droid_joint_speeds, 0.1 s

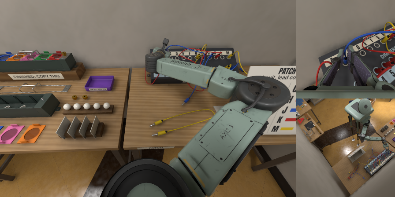R joints 61 105 -92 111 -157 71 108, 909 -134 1007, 90 -39 -19, -43 -87 -24, 10. Torso joints 582. Base. Head -2 47. Camera 236 -3 1311, 68 -2 -73, -3 -100 0

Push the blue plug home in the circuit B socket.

[-0.03, -0.05, -0.05, -0.05, -0.07, -0.02, 0.01, 0.92, 0.000, 0.000, 0.000, 0.00, 0.00, 0.00]
